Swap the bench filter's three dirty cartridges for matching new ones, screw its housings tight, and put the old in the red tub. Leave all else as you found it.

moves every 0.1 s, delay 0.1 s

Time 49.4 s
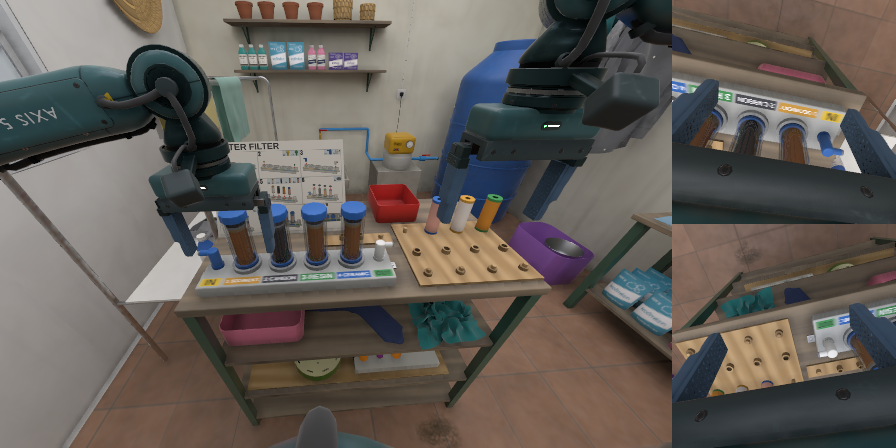C535 R547543310500600500400500495110e606502269 L455561315500600500400500494110e388522284 E496534

hold
R500498500 L500498500
R500493500e500492500 L500493500e500492500
R500485500e500484500 L500485500e500484500
R500478500e500479500 L500478500e500479500
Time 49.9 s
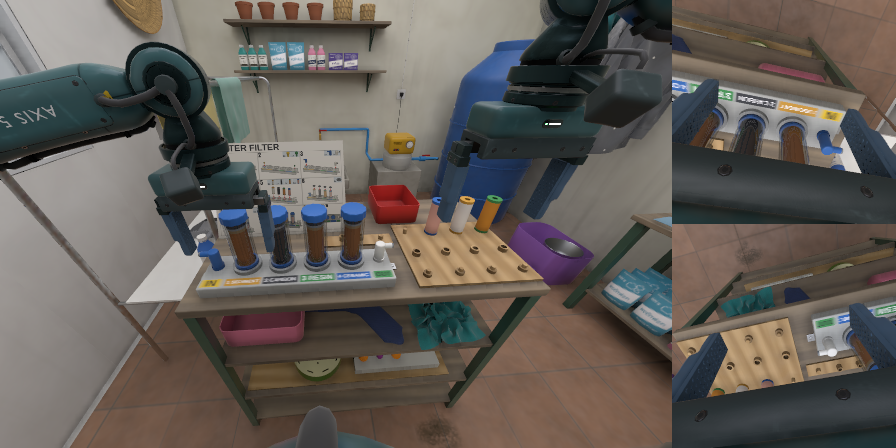C535 R547543310500600500400500495110e606502268 L455561315500600500400500494110e389522284 E496534

R500474500e499478500 L500474500e501477500
R500474500e499477500 L500474500e501477500
R500477500e500478500 L500477500e500478500
R500480500e500479500 L500480500e500479500
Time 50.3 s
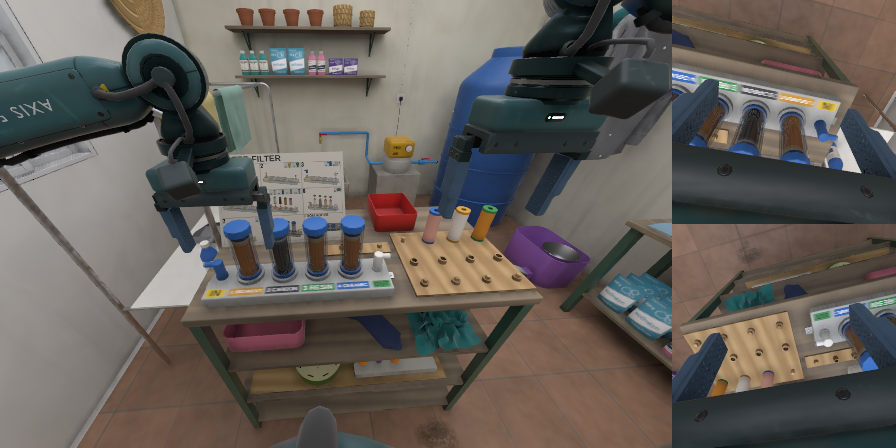C535 R547541310500600500400500495110e606502268 L455560315500600500400500494110e389522284 E496534

R500480500e500479500 L500480500e500479500
R500479500e500479500 L500479500e500479500
R500479500e500479500 L500479500e500479500
R500479500e500479500 L500479500e500479500
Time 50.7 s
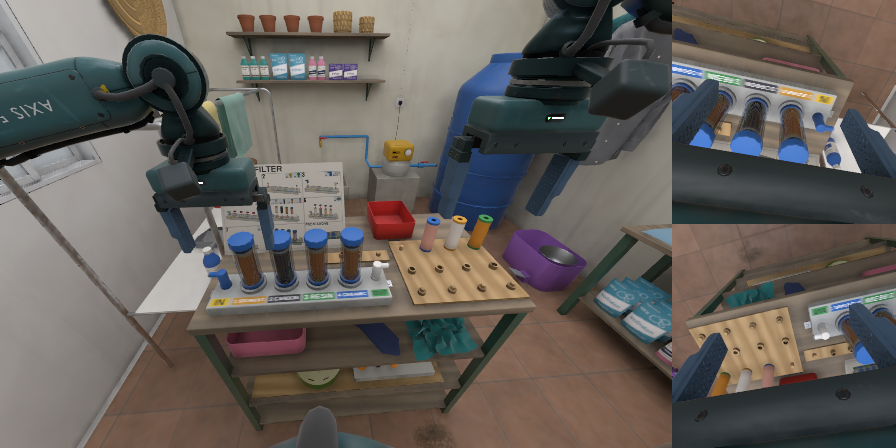C535 R547541310500600500400500495110e606502268 L455560315500600500400500494110e389522284 E496534

R500479500e500479500 L500479500e500479500
R500482500e501480500 L500482500e500480500
R500488500e502483500 L500488500e499484500
hold
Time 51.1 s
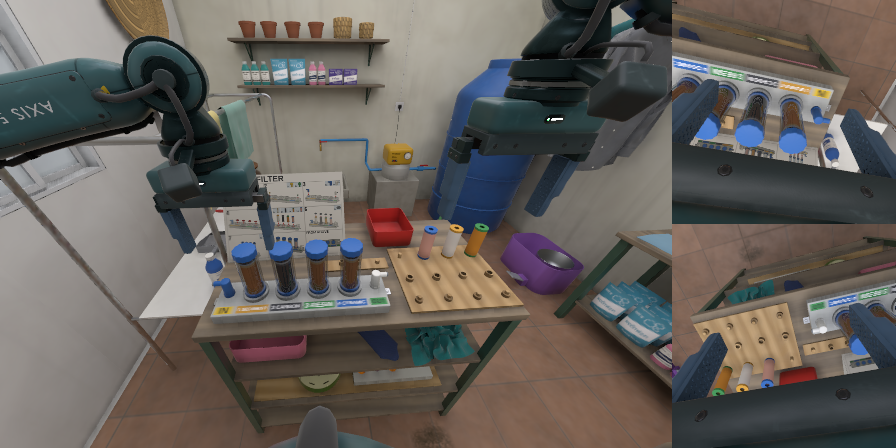C535 R547542310500600500400500495110e606502268 L455560315500600500400500494110e389522284 E496534

hold
hold
hold
hold
B500500501
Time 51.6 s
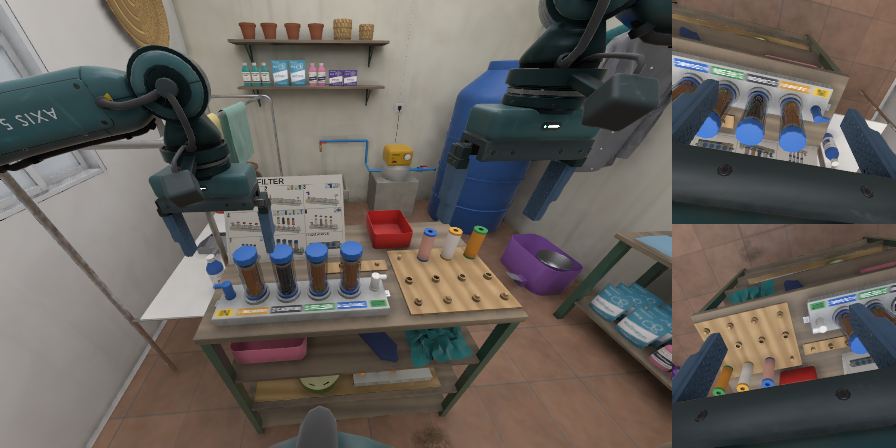C535 R547543310500600500400500495110e606502268 L455562315500600500400500494110e388522284 E496534

B504498509
B509495523
B516492538
B521489551
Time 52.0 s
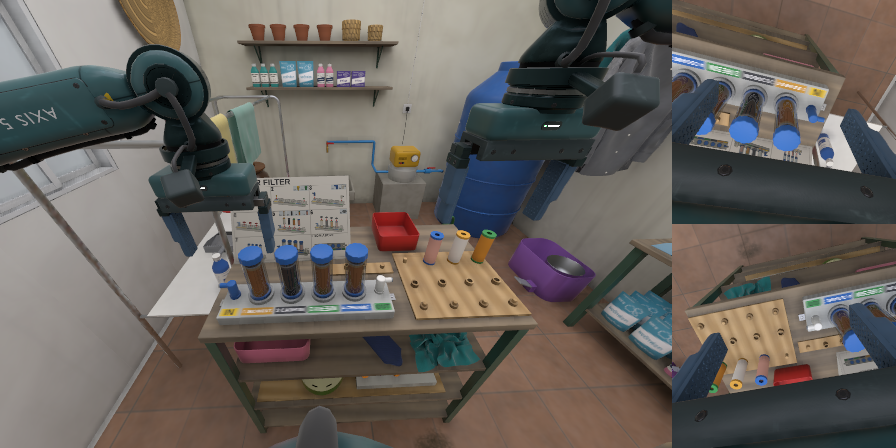C535 R547543310500600500400500495110e606502266 L455561315500600500400500494110e389522285 E496534

B526487562
B529486569
B531486574
B531486574
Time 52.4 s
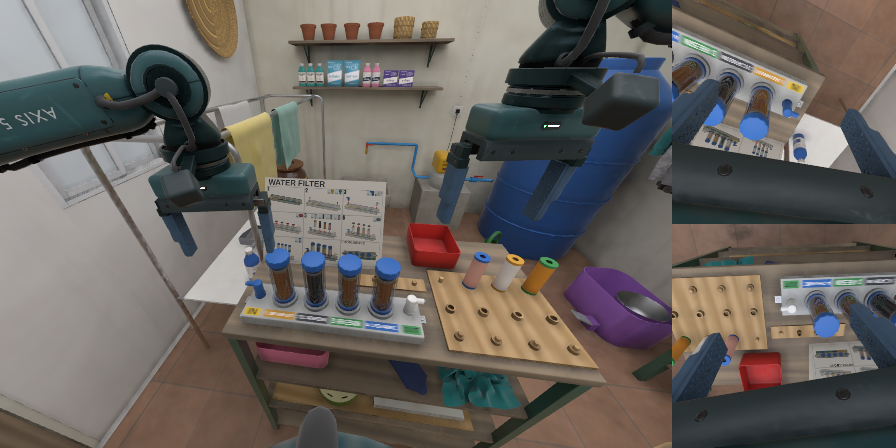C535 R547543310500600500400500495110e607502264 L455561315500600500400500494110e389522285 E496534

B529486571
B526487563
B522489554
B516492541
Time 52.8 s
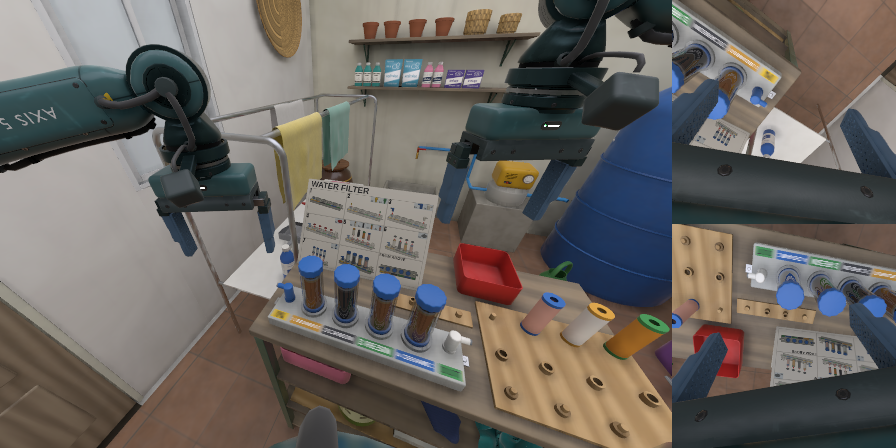C535 R547543310500600500400500495110e606502265 L455562315500600500400500494110e389522285 E496534

B510495526
B504498511
hold
hold
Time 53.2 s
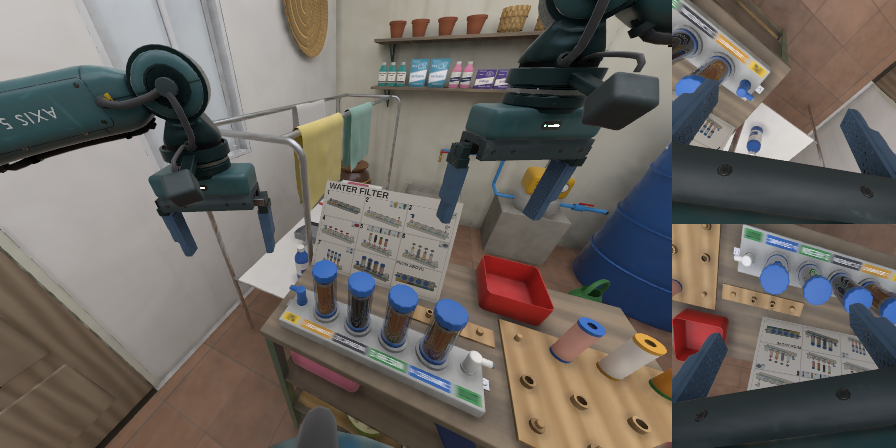C535 R547543310500600500400500495110e606502268 L455562315500600500400500494110e388522284 E496534

hold
hold
E498501
E481505
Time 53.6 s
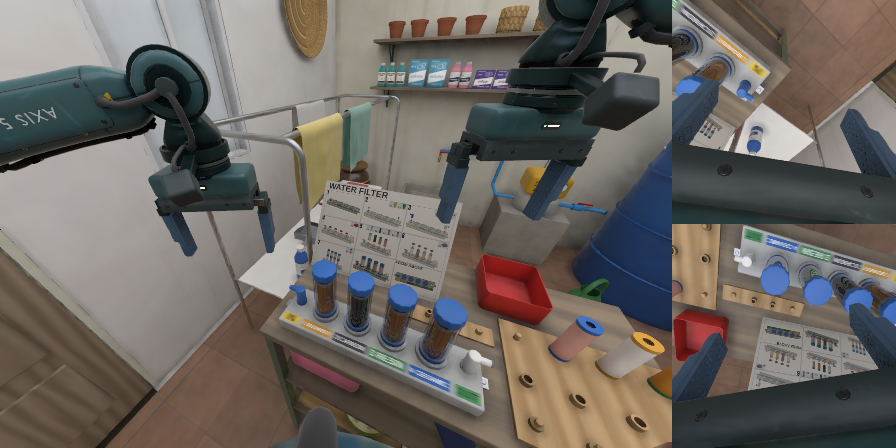C535 R547543310500600500400500495110e606502268 L455562315500600500400500494110e388522284 E496534

E452512
E420520
E399525
E399525
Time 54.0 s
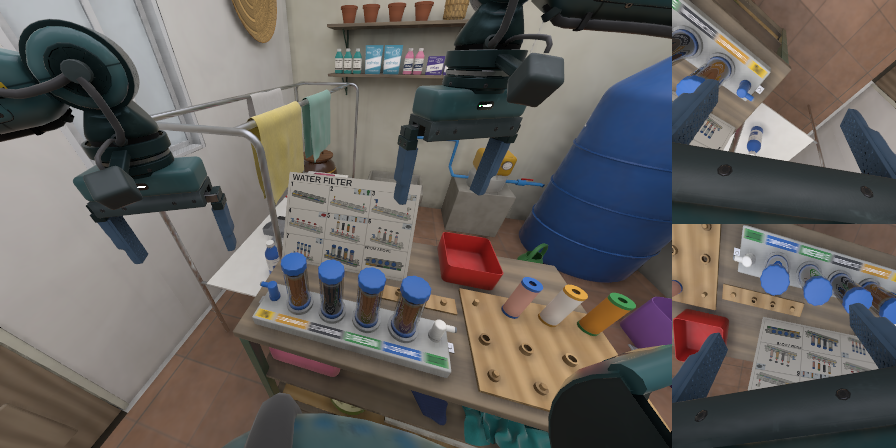C538 R528542320500600500403500474110e595500291 L438560305500600500404500474110e379520261 E484537

E422519
hold
hold
hold
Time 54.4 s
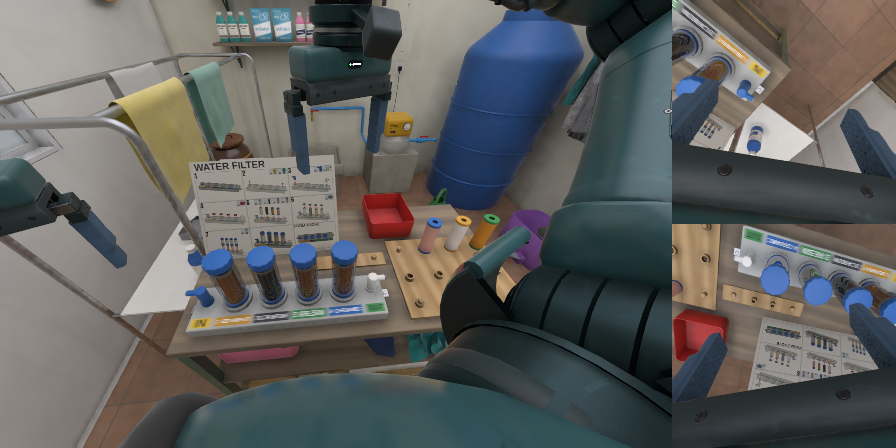C542 R497540326500600500416500445110e570499320 L416558284500600500417500445110e374519223 E466542

hold
hold
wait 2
R500511504500504500460 L503506508500505500464
R500523509500509500460 L506512517500510500500
